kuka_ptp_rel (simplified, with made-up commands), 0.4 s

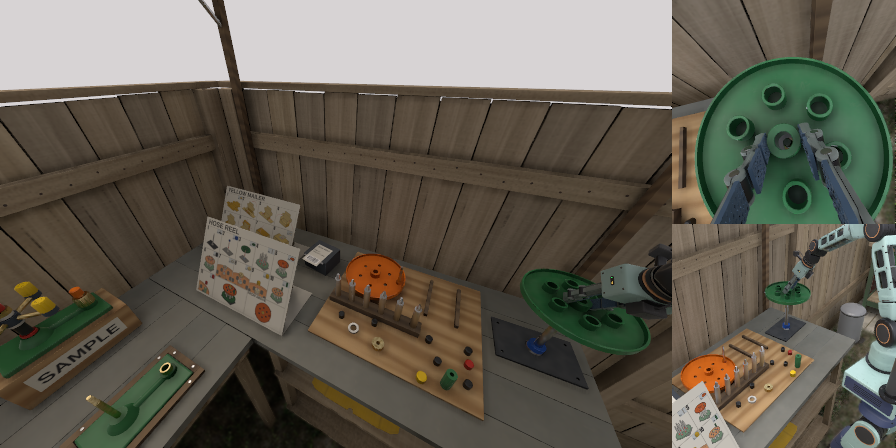R joints 20 25 11 98 18 30 -40, 650 -66 253, 49 14 -86, 26 -97 -1, 39. Torso joints 423. Base. Camera -11 191 727, 64 52 -57, 63 -77 0

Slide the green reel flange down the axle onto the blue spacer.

PTP_REL {A1 0.98, A2 2.93, A3 1.25, A4 1.89, A5 0.99, A6 -4.60, A7 -2.17}
GRIP(29.6)
